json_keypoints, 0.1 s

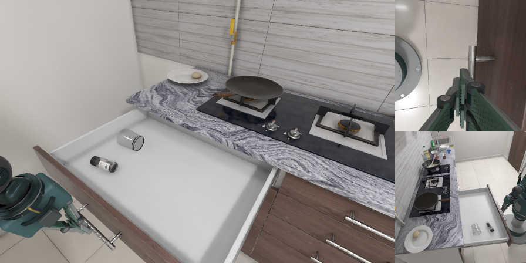R 409 108 796, 27 -2 -96, 96 -9 27, 0. Camera 304 -317 1359, 71 38 -59, 49 -87 3
{"arm": {"points": [375.8, 110.0, 911.5, 399.2, 108.6, 793.4, 418.3, 106.8, 798.9]}}

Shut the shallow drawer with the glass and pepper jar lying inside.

{"arm": {"points": [404.1, 108.8, 910.9, 429.6, 106.6, 793.2, 448.7, 104.8, 799.1]}}
